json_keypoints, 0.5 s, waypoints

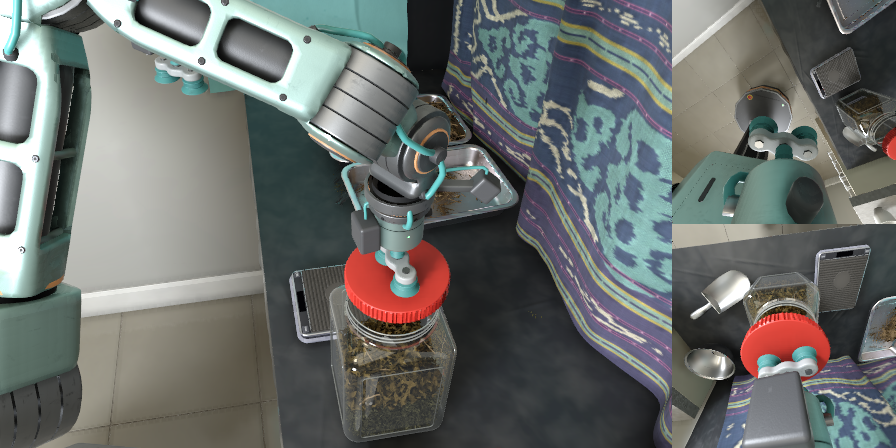R 424 -427 260, 2 -2 -100, 59 80 0, 0. L 450 -89 377, 0 0 -100, 0 -100 0, 40. Camera 11 -646 777, 59 43 -69, 58 -81 -1
{"right": {"points": [420.9, -425.1, 380.0, 417.8, -435.4, 260.1, 429.7, -419.3, 260.0]}, "left": {"points": [449.8, -88.6, 497.4, 449.8, -118.6, 377.4, 449.7, -58.6, 377.4]}}

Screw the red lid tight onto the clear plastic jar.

{"right": {"points": [416.8, -418.2, 362.0, 415.1, -429.9, 242.2, 423.3, -411.7, 241.9]}, "left": {"points": [449.9, -89.9, 497.2, 449.9, -119.9, 377.2, 449.9, -59.9, 377.2]}}
